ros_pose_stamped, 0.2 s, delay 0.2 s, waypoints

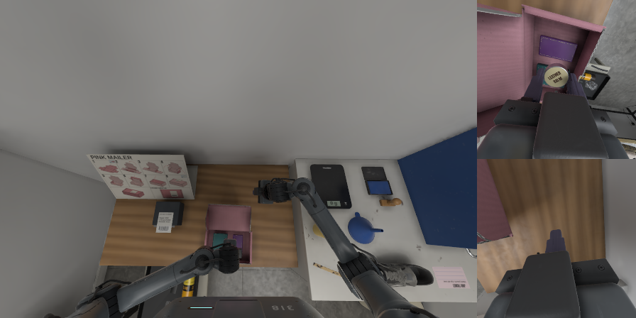R 362 -85 936, 15 30 -94, 99 -5 14, 0. L 123 34 905, 3 1 -100, -100 3 -3, 48. Base. Head 0 69. Camera 216 0 1748, 36 0 -93, 0 -100 0
right_pose: {position: {x: 0.3624, y: -0.0846, z: 0.9363}, orientation: {x: -0.706, y: -0.688, z: -0.161, w: 0.057}}
right_gripper: {position: 0.0000}
left_pose: {position: {x: 0.1231, y: 0.0343, z: 0.9054}, orientation: {x: -0.698, y: 0.716, z: -0.006, w: 0.012}}
left_gripper: {position: 0.0476}
base: {forward: 0.0000, left: 0.0000, turn_left: 0.000}
head: {pan: -0.001, tilt: 1.200}

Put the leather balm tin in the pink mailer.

right_pose: {position: {x: 0.3629, y: -0.0844, z: 0.9358}, orientation: {x: -0.706, y: -0.688, z: -0.161, w: 0.058}}
left_pose: {position: {x: 0.1223, y: 0.0049, z: 0.9048}, orientation: {x: -0.687, y: 0.726, z: -0.009, w: 0.013}}
left_gripper: {position: 0.0446}
head: {pan: 0.000, tilt: 1.200}
